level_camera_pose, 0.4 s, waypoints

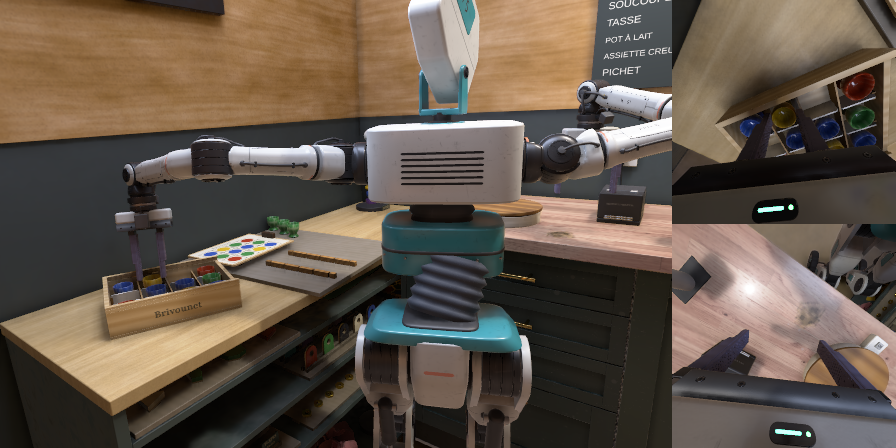R 682 244 1216, 0 100 0, -97 0 24, 128. L -499 387 1079, 4 98 -17, 97 0 23, 46. Base. Camera 457, -1 25 97, 100 5 0
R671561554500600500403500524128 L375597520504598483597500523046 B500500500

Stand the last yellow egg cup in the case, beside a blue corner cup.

L375598520504598483597500523061
